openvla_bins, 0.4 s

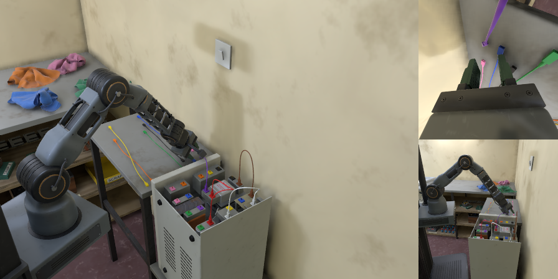R -71 46 1622, 31 41 86, -44 86 -26, 38. Camera 968, 1 -84 -55

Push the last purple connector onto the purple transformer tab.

136 133 133 130 127 129 43
